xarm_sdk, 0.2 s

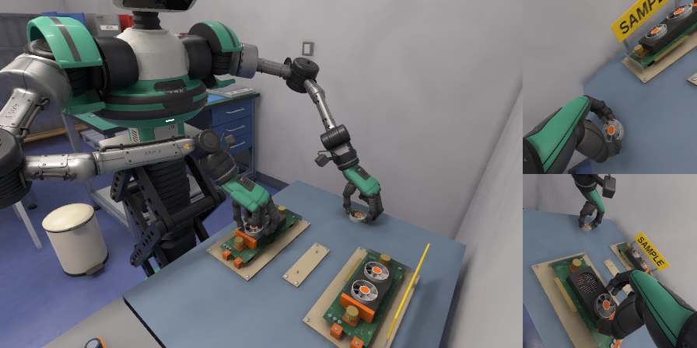R 406 -26 60, 0 0 -100, 90 43 0, 53, tips 15 13 124, 24 82 125, 6 81 125, -10 42 64, -22 39 59. L 552 242 15, 0 0 -100, -100 -1 0, 37, tips 15 -21 124, 23 -73 125, 6 -74 125, -10 -41 58, -21 -40 53. Base. Camera 753 -405 471, -57 67 -47, 76 66 1
right.set_servo_cartesian([405.8, -26.2, 60.2, -179.8, 0.1, 115.4])
right.set_gripper_position(471)
right.move_thumb(14.6, 13.4, 124.2)
right.move_index(23.9, 82.3, 125.4)
right.move_middle(6.2, 80.8, 125.3)
right.move_ring(-9.7, 41.6, 64.4)
right.move_little(-21.7, 39.3, 59.3)
left.set_servo_cartesian([552.3, 241.6, 15.0, -179.8, 0.1, -89.6])
left.set_gripper_position(327)
left.move_thumb(14.8, -21.4, 124.0)
left.move_index(23.4, -72.7, 125.1)
left.move_middle(6.1, -73.8, 125.1)
left.move_ring(-9.7, -40.6, 58.1)
left.move_little(-21.4, -40.5, 52.7)
base.move(0.0, 0.0, 0.0)

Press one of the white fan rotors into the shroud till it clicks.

right.set_servo_cartesian([412.5, -22.7, 69.9, -179.9, 0.1, 115.4])
right.set_gripper_position(466)
right.move_thumb(14.6, 14.2, 124.2)
right.move_index(23.9, 80.8, 125.4)
right.move_middle(6.2, 81.0, 125.3)
right.move_ring(-9.7, 41.2, 64.9)
right.move_little(-21.5, 39.3, 59.5)
left.set_gripper_position(199)
left.move_thumb(15.0, -27.4, 123.5)
left.move_index(23.4, -69.3, 124.7)
left.move_middle(6.0, -71.3, 124.6)
left.move_ring(-10.0, -41.0, 57.3)
left.move_little(-21.2, -40.9, 52.0)
base.move(0.0, -0.1, 0.0)
